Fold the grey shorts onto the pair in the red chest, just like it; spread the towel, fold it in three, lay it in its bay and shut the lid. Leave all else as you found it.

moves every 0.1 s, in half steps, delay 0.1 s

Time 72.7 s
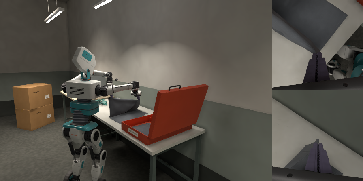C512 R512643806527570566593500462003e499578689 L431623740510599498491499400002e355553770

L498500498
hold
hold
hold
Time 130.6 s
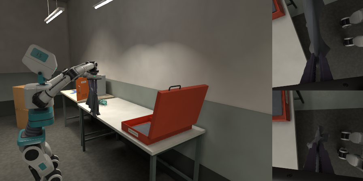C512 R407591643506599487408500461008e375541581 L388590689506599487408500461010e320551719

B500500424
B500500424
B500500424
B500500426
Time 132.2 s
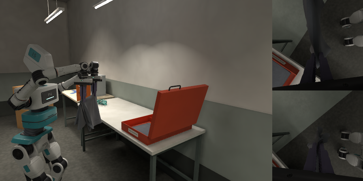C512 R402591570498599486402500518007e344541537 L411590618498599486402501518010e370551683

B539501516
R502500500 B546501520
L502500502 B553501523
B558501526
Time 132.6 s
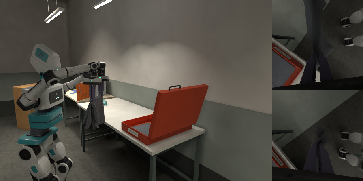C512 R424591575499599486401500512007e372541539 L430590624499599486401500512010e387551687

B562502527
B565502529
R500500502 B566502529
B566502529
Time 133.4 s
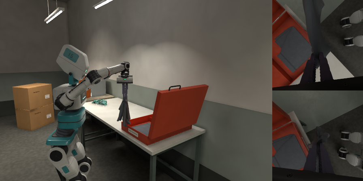C512 R486591597501599486400500495007e440541553 L483591647501599485400500495010e430551701

B541501518
L496496499 B533500515
R496498497 B523500511
B513500506
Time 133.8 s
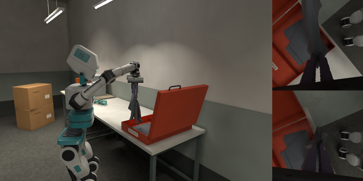C512 R504591606501599486401500489007e458541559 L499591656502599485401500489010e441551706

hold
hold
hold
hold
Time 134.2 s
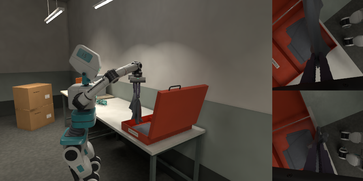C512 R505591607502599486401500489007e459540559 L500590656502599486401500489010e441551706

R502500500
hold
hold
hold
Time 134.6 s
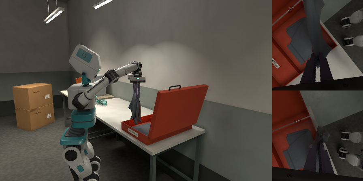C512 R505591607502599486401500489007e459541559 L500590656502599486401500489010e441551706

hold
hold
hold
hold
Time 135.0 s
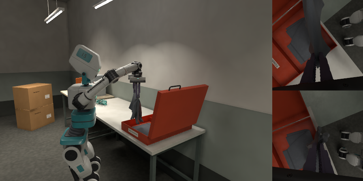C512 R505591607502599486401500489007e459541559 L500590656502599486401500489010e441551706

hold
hold
hold
hold
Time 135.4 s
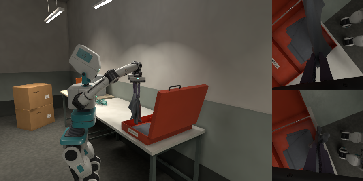C512 R505591607502599486401500489007e459541559 L500590656502599486401500489010e441551706

hold
hold
hold
hold
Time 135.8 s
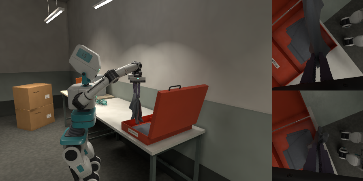C512 R505591607502599486401500489007e459541559 L500590656502599486401500489010e441551706

hold
hold
hold
hold
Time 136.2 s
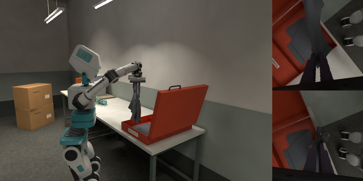C512 R505591607502599486401500489007e459541559 L500590656502599486401500489010e441551706

hold
hold
hold
hold
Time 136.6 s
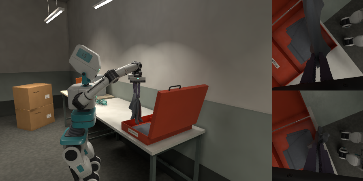C512 R505591607502599486401500489007e459541559 L500590656502599486401500489010e441551706

hold
hold
hold
hold
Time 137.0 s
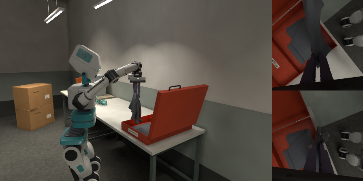C512 R505591607502599486401500489007e459541559 L500590656502599486401500489010e441551706

hold
hold
hold
hold
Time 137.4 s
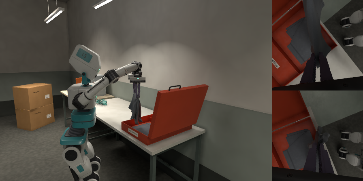C512 R505591607502599486401500489007e459541559 L500590656502599486401500489010e441551706

hold
hold
R511500506501498496500 L507500505503498494500
R524502515504496491500 L516502513504496489500
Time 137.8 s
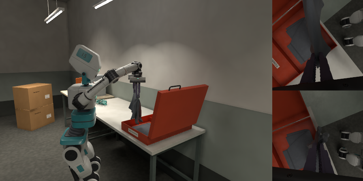C512 R507591608503599487401501488007e459541559 L501590657504599487401502488010e441551707

R537504521505494485500 L524502521505494485500
R544504527508492479500 L532502525508492481500
R548504528508492479500 L533504527508492479500
R550502526508492479500 L532504526508494479500
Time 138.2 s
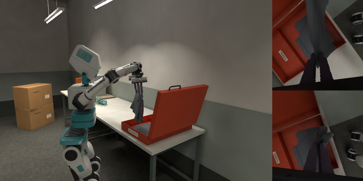C512 R516592613516598492403515484007e460541560 L507591662518598492403516483010e439550710

R550504528508492477500 L532504526508492479500
R547504530508492477500 L534504525508492479500
R548504528508492479500 L534504525508492479500
R550504528508492479500 L533504527508492481500
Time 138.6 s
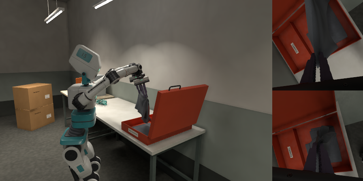C512 R526593620532595499407531479007e461543561 L514593668533594500408532479010e437550714

R549504530508492477500 L532504525508492481500
R547504530508492477500 L532504525508492479500
R548504528508492479500 L532504525508492479500
R550502528508492479500 L532504525508494479500
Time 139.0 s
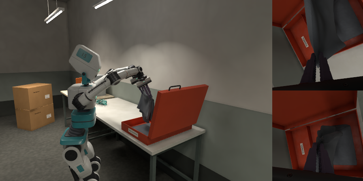C512 R537594626546588507415547476007e462545561 L522594673547588507415547476009e435551717

R549502530508492477500 L534506525508492479500
R547504530508492477500 L534504525508492479500
R548504528508492479500 L532504525508492479500
R547504530508492479500 L532504525508492479500e495498503
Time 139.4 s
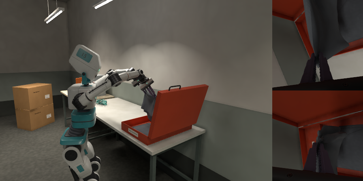C512 R548595633559579516425561475007e464548562 L529595679560579516425562475009e435552719

R547504530508492479500 L532504525508492479500
R547504530508492477500 L532504523508492479500
R549504530508492477500 L532504523508492479500
R549504530508492479500e506514509 L532504523508494479500
